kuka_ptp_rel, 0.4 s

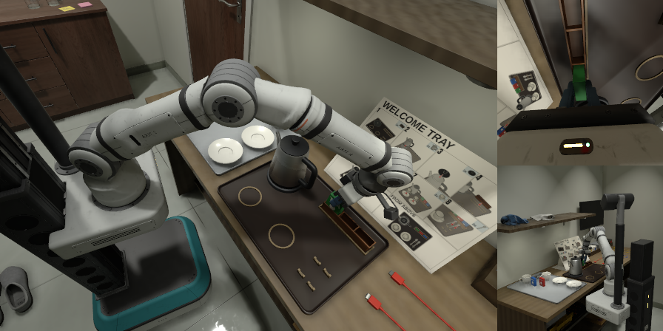R joints 32 52 64 13 76 -137, 632 -299 76, -5 28 -96, -98 -18 0, 20. Torso joints 410. Base. Camera 200 -547 682, 30 58 -76, 91 -40 6

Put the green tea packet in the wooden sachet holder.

PTP_REL {A1 -0.05, A2 0.83, A3 -0.07, A4 -0.06, A5 -0.60, A6 -0.58}
GRIP(18.1)
